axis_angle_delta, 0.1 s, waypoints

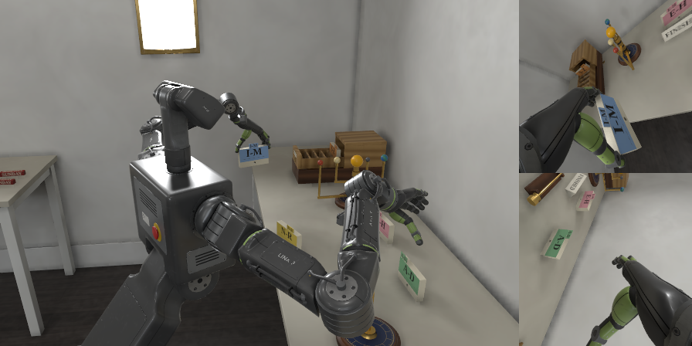R 472 -406 287, 48 -61 -63, 79 62 1, 96, tips 15 -37 106, 21 130 107, 4 130 108, -13 131 104, -31 125 84. L 506 418 259, -1 16 -99, -99 15 3, 96, tips 15 18 119, 22 -117 117, 3 -111 122, -12 -109 120, -28 -107 100. Base. Camera -359 -947 803, 51 78 -37, 83 -55 -1

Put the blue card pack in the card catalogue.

right position: 0.0 -0.1 0.0; rotation: -0.10 0.22 0.97 0.6; thumb: 0.0 0.0 0.1; index: 0.0 0.1 -0.1; middle: 0.0 0.0 0.0; ring: 0.0 0.0 0.0; little: 0.0 0.1 -0.1
left position: -0.5 0.7 0.0; rotation: 0.01 0.05 -1.00 2.3; thumb: -0.1 -1.2 0.3; index: -0.4 1.6 0.6; middle: 0.4 0.4 0.1; ring: 0.0 0.0 0.0; little: 0.0 0.0 0.0
base: 0.0 -0.1 0.0
